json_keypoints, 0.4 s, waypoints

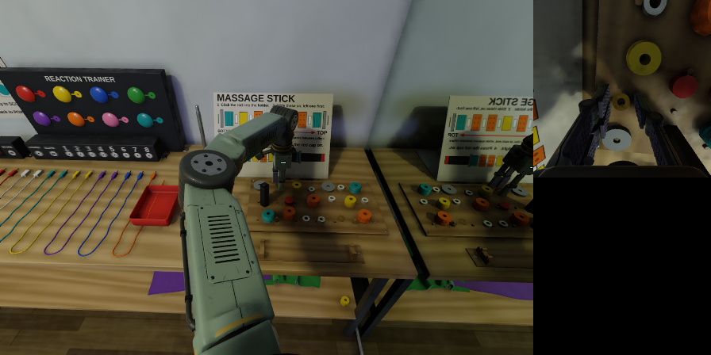R 883 100 22, 0 0 -100, -96 -30 0, 32. Base. Head 11 42. Camera 238 17 623, 73 15 -67, 20 -98 0
{"arm": {"points": [883.7, 100.0, 141.6, 908.4, 108.1, 21.6, 858.5, 92.6, 21.6]}, "base": [0.0, 0.0, 0.000], "head": [0.201, 0.728]}

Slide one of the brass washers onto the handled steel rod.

{"arm": {"points": [883.9, 99.9, 137.6, 903.6, 106.5, 17.5, 863.3, 94.3, 17.7]}, "head": [0.199, 0.728]}
